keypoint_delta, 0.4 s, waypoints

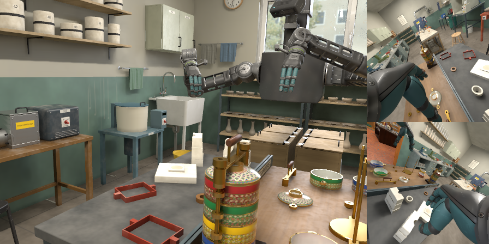R 68 105 1381, 8 99 -12, 9 -13 -99, 53, tips 15 14 124, 21 81 126, 4 82 125, -12 83 122. L 383 57 1098, -9 100 0, 40 4 91, 96, tips 15 12 123, 21 -106 124, 4 -106 125, -13 -107 122. Base. Camera 424, 1 18 98, 100 -3 0

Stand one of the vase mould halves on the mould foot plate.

R499538475477501498543497512t500497500i500501500m500501500r500500500 L500500500
